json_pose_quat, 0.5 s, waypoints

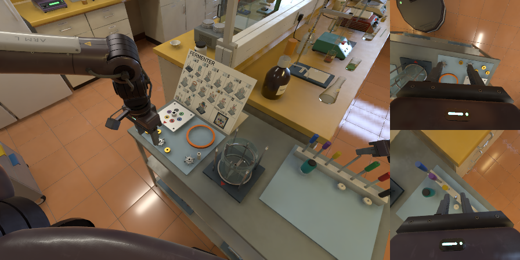R 632 -454 205, 40 15 -91, 36 -93 0, 27. L 428 276 273, 0 0 -100, 36 93 0, 61. Base. Camera 129 22 750, 60 19 -78, 29 -96 0
{"right": {"position": [0.632, -0.454, 0.205], "rotation": [0.040, -0.960, -0.179, -0.214], "gripper": 0.027}, "left": {"position": [0.428, 0.276, 0.273], "rotation": [0.000, -0.181, -0.984, 0.000], "gripper": 0.061}, "base": [0.000, 0.000, 0.000]}

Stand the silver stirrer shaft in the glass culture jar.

{"right": {"position": [0.633, -0.455, 0.165], "rotation": [0.042, -0.960, -0.176, -0.213]}}
